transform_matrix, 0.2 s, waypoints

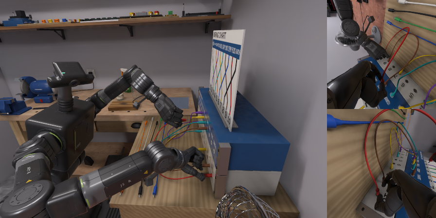R 700 -219 48, 81 -7 -58, -2 99 -16, 12, tips 18 28 107, 17 66 108, 6 44 67, -10 43 59, -21 40 53. L 623 -64 177, 77 32 -56, -17 94 30, 1, tips 18 -35 106, 19 -57 108, 7 -45 63, -10 -43 55, -22 -42 51. Base. Camera 613 -694 513, -9 91 -41, 100 8 -4
right matrix: -0.581 -0.021 0.813 0.700 -0.139 0.987 -0.074 -0.219 -0.802 -0.156 -0.577 0.048; gripper: 0.012; thumb: 0.018 0.028 0.107; index: 0.017 0.066 0.108; middle: 0.006 0.044 0.067; ring: -0.010 0.043 0.059; little: -0.021 0.040 0.053
left matrix: -0.617 -0.170 0.768 0.623 0.136 0.939 0.317 -0.064 -0.775 0.300 -0.556 0.177; gripper: 0.001; thumb: 0.018 -0.035 0.106; index: 0.019 -0.057 0.108; middle: 0.007 -0.045 0.063; ring: -0.010 -0.043 0.055; little: -0.022 -0.042 0.051
base: 0.000 0.000 0.000

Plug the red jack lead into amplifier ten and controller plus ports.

right matrix: -0.599 0.045 0.800 0.651 -0.182 0.965 -0.190 -0.233 -0.780 -0.259 -0.570 0.108; thumb: 0.017 0.028 0.107; middle: 0.006 0.044 0.073; ring: -0.010 0.041 0.065; little: -0.021 0.039 0.058
left matrix: -0.621 -0.181 0.762 0.624 0.129 0.936 0.328 -0.079 -0.773 0.302 -0.558 0.177; gripper: 0.000; thumb: 0.018 -0.043 0.102; index: 0.020 -0.049 0.104; ring: -0.010 -0.043 0.056
